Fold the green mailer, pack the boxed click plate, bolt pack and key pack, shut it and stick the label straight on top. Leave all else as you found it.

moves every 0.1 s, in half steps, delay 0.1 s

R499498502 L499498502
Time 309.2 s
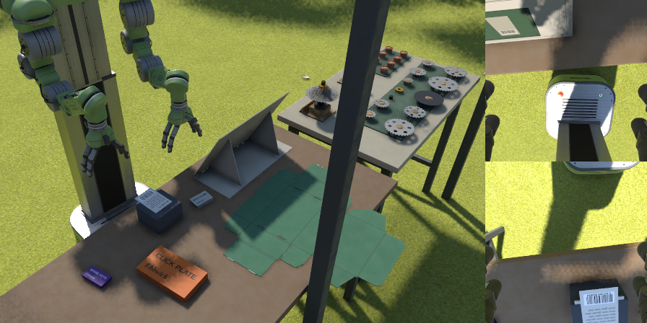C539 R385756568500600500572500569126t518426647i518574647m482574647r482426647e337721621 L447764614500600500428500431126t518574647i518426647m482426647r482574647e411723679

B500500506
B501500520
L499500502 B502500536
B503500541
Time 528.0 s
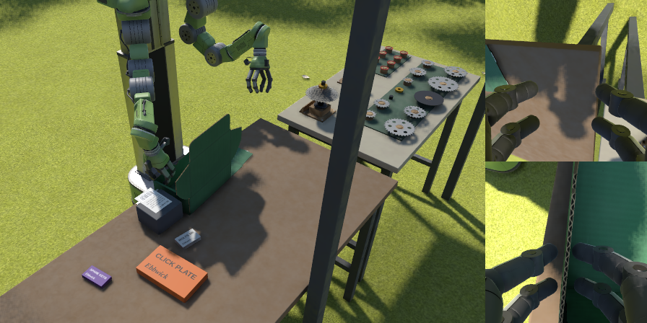C539 R431786584515598515589493455011t519486646i518513647m482515647r482483647e407730650 L525765712500588453569534564052t518534646i518466647m482466646r482534646e474755778

Rt500504500m500495500
Rt500504500i500498500m500495500
Rt500504500i500501499m500495500
Rt500499500m500495500
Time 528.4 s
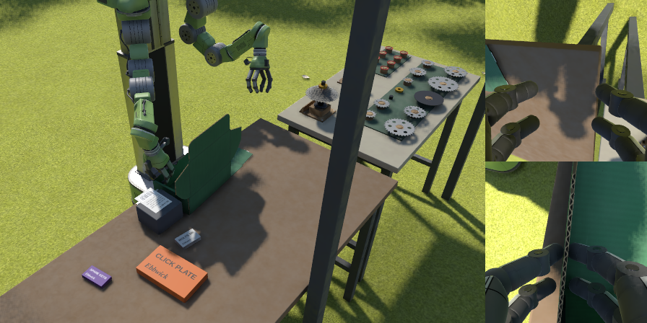C539 R431786584515598515589493455001t519491646i518509647m482509647r482482647e407730650 L525765712500588453569534564052t518534646i518466647m482466646r482534646e474755778

R499498502t500505498i500489496m500493497r500509497
Rt500511494i500480491m500485491r500518493
Rt500517491i500474487m500479487r500525489
Rm500482489r500519491
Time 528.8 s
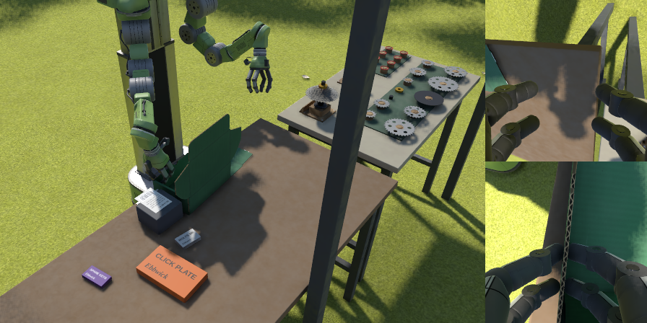C539 R431787584515598515589493455000t519492646i518507646m482503645r482487645e407730650 L525765712500588453569534564052t518534646i518466647m482466646r482534646e474755778

Rm500483491
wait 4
R499496504
hold
hold
hold
R510496527
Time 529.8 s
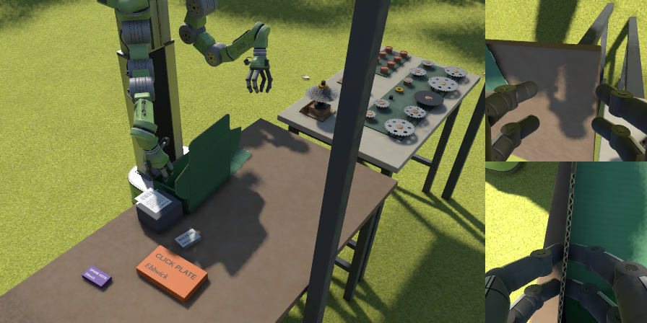C539 R431786584515598515589493455000t519493646i518506646m482502644r482488645e407730650 L525765712500588453569534564052t518534646i518466647m482466646r482534646e474755778

R519496551499502502500
R522496565500504500500i500476487m500484491e505528553
R522496565500504500500
R523498563
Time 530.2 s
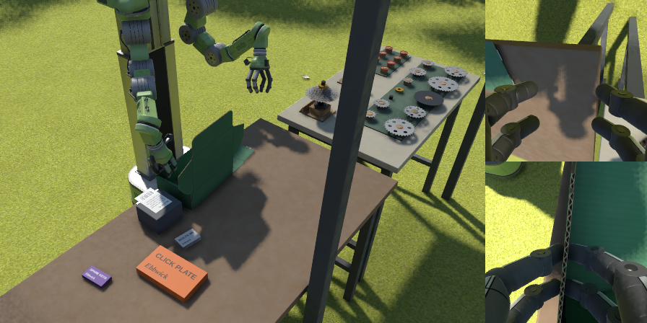C539 R434786591515598515588494453000t519493646i518506646m482502644r482488645e407733657 L525765711500588453569534564052t518534646i518466647m482466646r482534646e474755778

R523498563500502500500
R523498563500504500500
R523498563502504501500
R523498563502504501500
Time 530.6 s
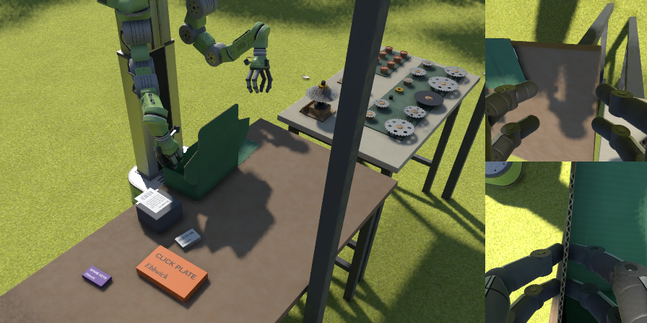C539 R438786604515598514587493451000t519493646i518506646m482502644r482488645e407737669 L525765711500589453569534564052t518534646i518466647m482466646r482534646e474755778

R523498563
R523498563501502498500
R522498560503504499500m500485492e498512544
R522498560502504501500
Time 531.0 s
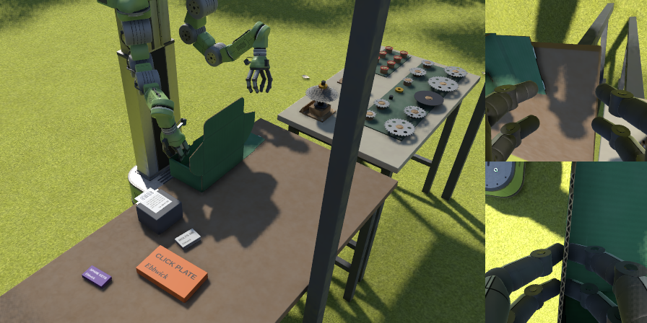C539 R443786616516598514586493449000t519493646i518506646m482502644r482488645e407738679 L525765712500588453569534564052t518534646i518466647m482466646r482534646e474755778

R522500560
R522498560500502500500
R521498558t500513494i500481491m500489494r500514494
R512498538500502500500t500504498i500493497m500496498r500505498
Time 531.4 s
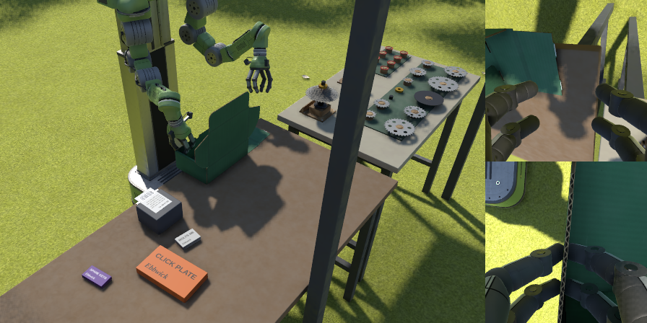C539 R448786628516598513584494447000t519493646i518506646m482502645r482488645e406740689 L525765712500588453569534564052t518534646i518466647m482466646r482534646e475755778

Rt500499500i500501500m500501500r500499500
Rt500499500m500501500r500499500
R498500499503500499500t500498500i500502500m500502500r500498500
Rt500498500i500502500m500502500r500498500
